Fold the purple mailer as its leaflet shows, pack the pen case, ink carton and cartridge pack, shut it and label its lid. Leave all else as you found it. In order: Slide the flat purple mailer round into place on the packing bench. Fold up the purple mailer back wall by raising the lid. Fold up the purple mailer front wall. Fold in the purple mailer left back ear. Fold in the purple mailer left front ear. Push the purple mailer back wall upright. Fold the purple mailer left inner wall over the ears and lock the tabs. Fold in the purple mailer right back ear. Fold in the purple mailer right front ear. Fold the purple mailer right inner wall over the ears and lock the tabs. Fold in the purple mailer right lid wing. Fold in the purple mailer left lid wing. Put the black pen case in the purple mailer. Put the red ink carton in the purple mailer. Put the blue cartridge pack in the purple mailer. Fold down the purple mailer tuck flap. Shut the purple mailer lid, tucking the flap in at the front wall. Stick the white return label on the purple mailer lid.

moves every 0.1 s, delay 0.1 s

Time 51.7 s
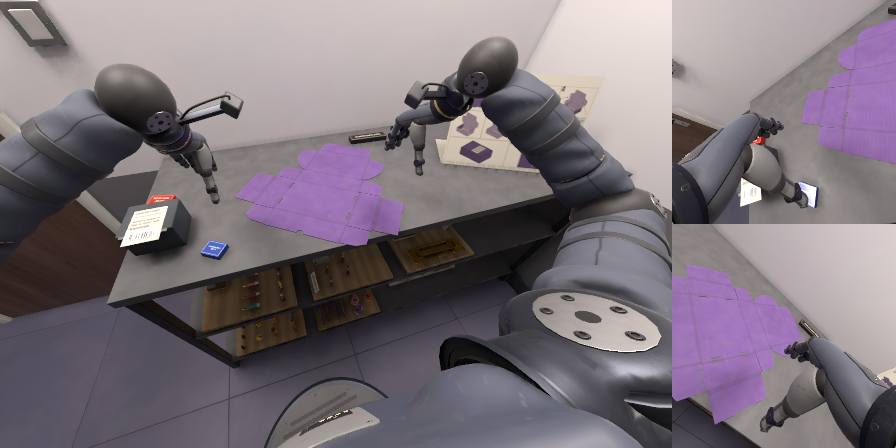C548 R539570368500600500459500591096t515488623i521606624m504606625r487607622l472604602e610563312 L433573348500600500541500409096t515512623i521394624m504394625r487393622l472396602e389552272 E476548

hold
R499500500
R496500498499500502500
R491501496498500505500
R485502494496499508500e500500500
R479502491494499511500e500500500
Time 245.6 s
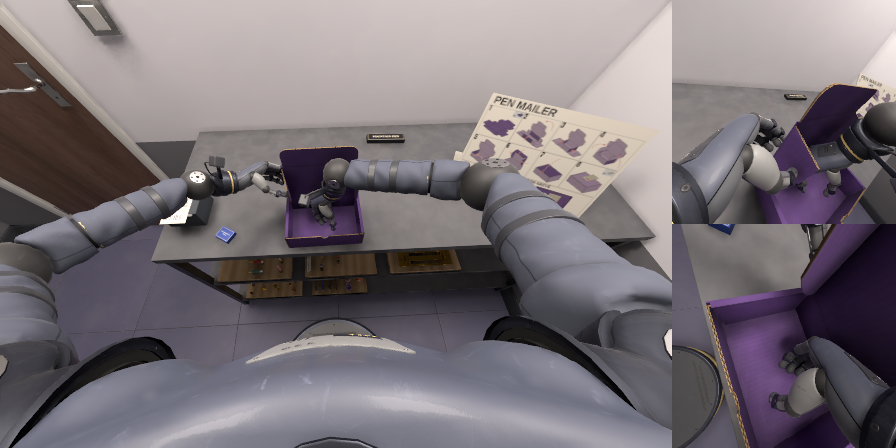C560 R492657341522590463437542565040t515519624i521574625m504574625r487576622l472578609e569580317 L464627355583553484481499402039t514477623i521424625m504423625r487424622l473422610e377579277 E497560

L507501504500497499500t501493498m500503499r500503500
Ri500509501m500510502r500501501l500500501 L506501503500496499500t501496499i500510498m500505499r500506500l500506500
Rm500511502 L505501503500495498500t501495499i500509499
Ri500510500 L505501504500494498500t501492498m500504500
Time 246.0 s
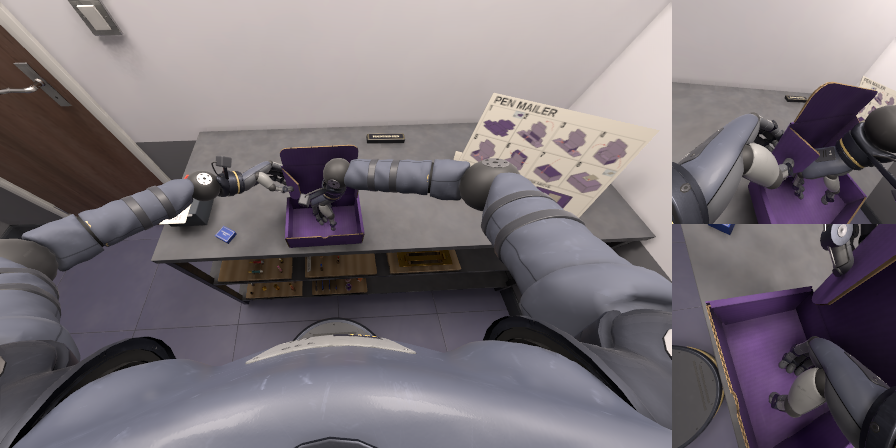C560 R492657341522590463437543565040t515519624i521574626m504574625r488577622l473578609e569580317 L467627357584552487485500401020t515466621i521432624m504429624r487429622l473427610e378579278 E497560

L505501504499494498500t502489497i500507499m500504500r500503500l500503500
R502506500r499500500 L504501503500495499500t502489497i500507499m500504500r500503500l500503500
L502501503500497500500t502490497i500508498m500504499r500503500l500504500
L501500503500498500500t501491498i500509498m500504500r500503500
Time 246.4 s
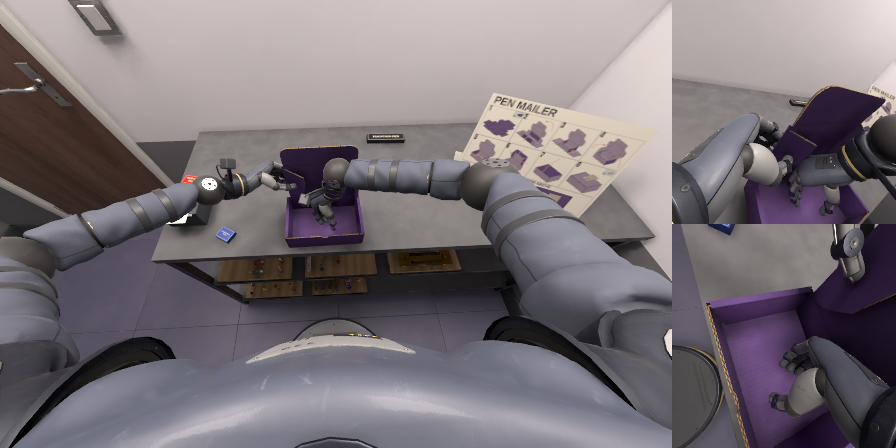C560 R492657341522590463437542565041t515519624i521575625m504575625r488576622l473578609e569580317 L469627358586550494494500400009t515460620i521437624m504435624r487434622l473432610e378578278 E497560

Rm500511502 L501500503500498500500t501491497i500510497m500504499r500503500l500503500
L501500502500497500500m500503500
L501501502t502488495i499509497m500503499
L501501503500498500500t502487495i499511497m500504499r500503500l500503500
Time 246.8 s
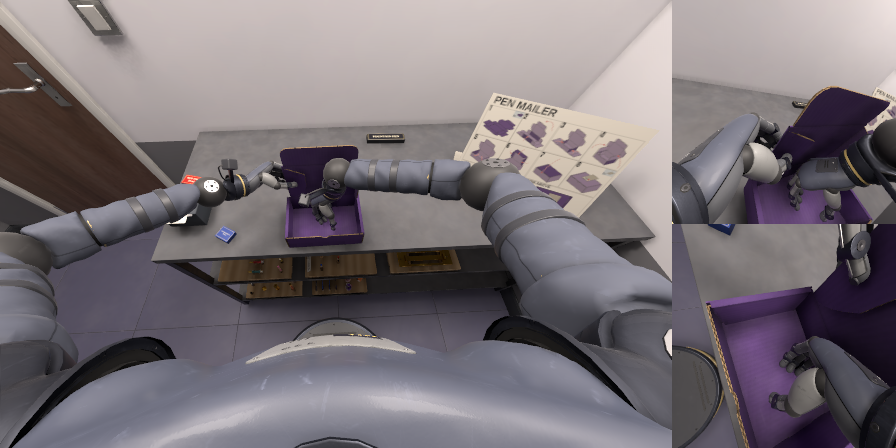C560 R492657342522590463437542565041t515519624i521575625m504575625r487576622l473578609e570580317 L469627358586550498497500400003t515457620i521440623m504439623r487438622l473436610e378576279 E497560

L501501503500498500500m500504499
Ri501508501r500499500 L501501502500498500500t502487495i500512496m500505499
Lt502485494r501504499l500502500
Ri501507501 Li500512496m500505498
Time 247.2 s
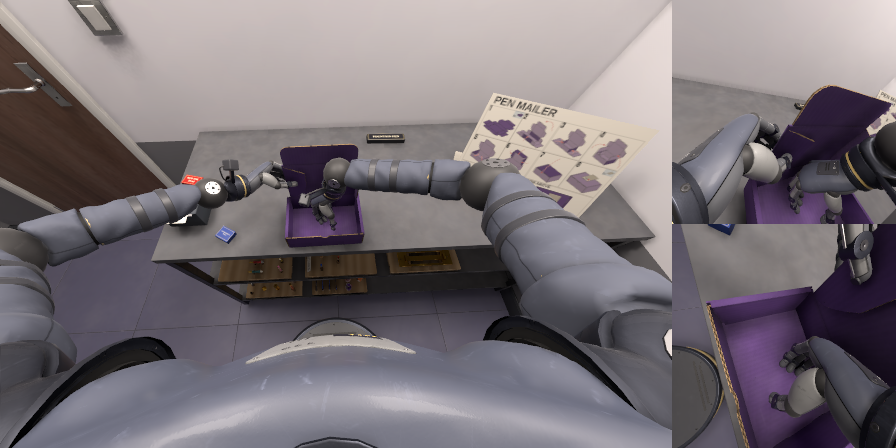C560 R492657342522590463437542565041t515519624i521576625m504575625r487576622l473578609e570580317 L469627359587550501500500400002t515457621i521441624m504440624r487440622l473438610e377575280 E497560

Li499513496m501506498
Rm499511503
Lt502484493r500504499l500501500
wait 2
L502501501499502500500
L502502500499503500500t502487495i500510496m500505498r500503499l500501500
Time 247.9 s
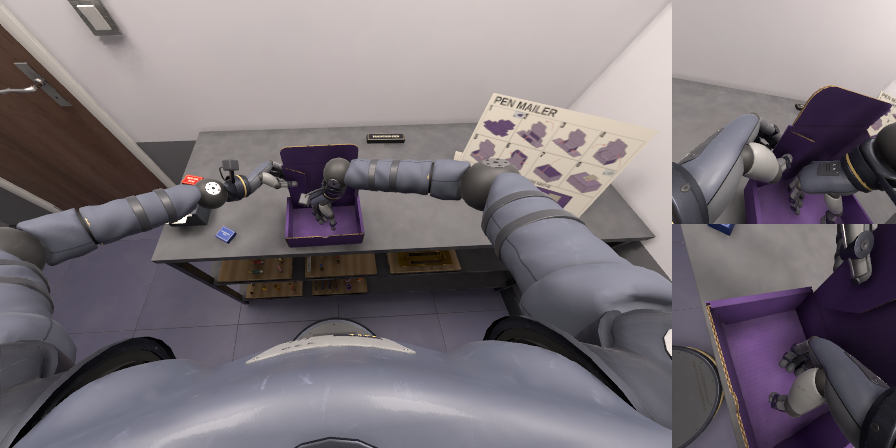C560 R492657342522590463437542565041t515519624i521575625m504575625r487575622l473578609e570580317 L469626359587550501501501400002t515458621i520441624m505441624r488441622l473441610e377575280 E497560

Rm499512502 L502502500499503500500t501496499i500503499m500502500r500501500
L502502500499503500500t500501500i500499500m500499500r500499500l500499500
L502502500500503500500t500502500i500498500m500498500r500498500l500497500
L502502500500504500500t500499500i500501500m500500499r500500499l500499500
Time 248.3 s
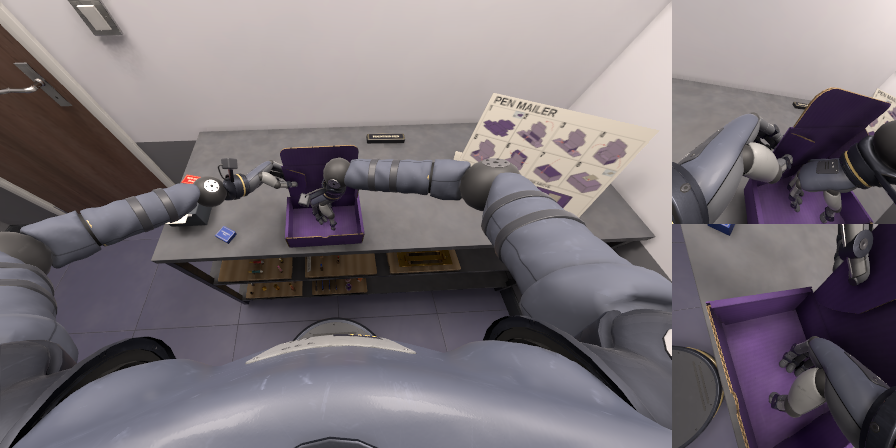C560 R492657342522590463437542565041t515519624i521575625m504575625r487575622l473578609e570580317 L469626359587550497497500400004t515459622i520441625m505440624r487441622l473441610e378577279 E497560

Rl500500499 L499501499500505501500t500500499i500499500m500499500r500499500l500498500
L496501498500506502500t500502500i500497500m500496500r500496500l500495500
Ri501507501 L494501498500507502500t501512501i500492500m500491501r500491500l500489500
L491501498500507502500m500494500r501493499l500493500
